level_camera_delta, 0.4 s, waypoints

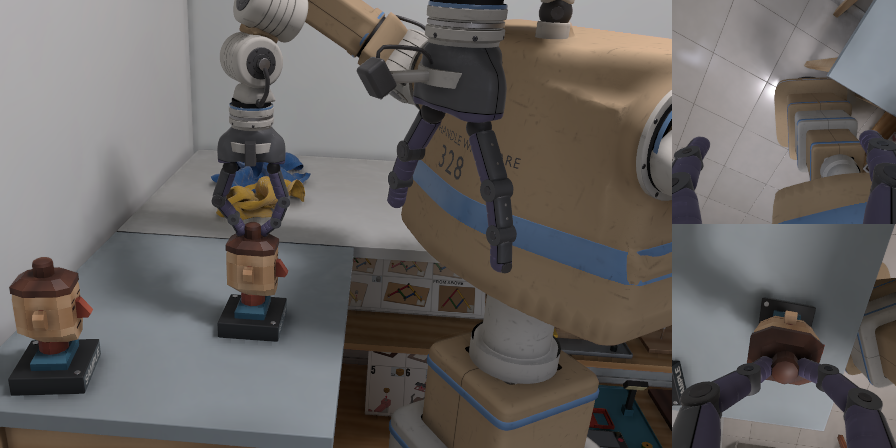R -106 357 864, 0 100 0, 100 0 7, 17, tips 0 -16 145, 0 17 146. L 100 201 515, 0 100 0, -46 0 89, 126, tips 0 75 146, 0 -74 147. Base. Camera 1299, 2 37 93, 100 -4 0

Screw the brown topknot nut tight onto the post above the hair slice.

R500499499500605500485t500525487i500464480 L500500500500500500500 B500500500
